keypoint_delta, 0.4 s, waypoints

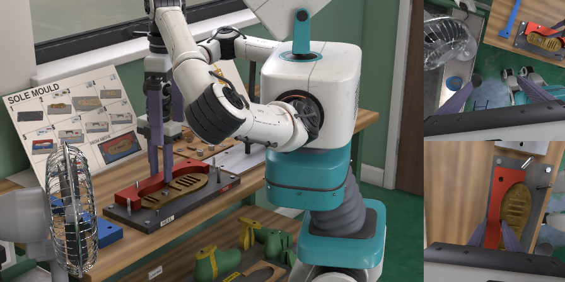R -152 832 1788, 0 100 0, 77 0 -64, 41. L -97 528 1372, 0 100 0, 26 0 97, 128. Base. Camera 887, 0 38 93, 100 1 0

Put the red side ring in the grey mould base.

R501502500506501494490501506 L501500500 B500500500
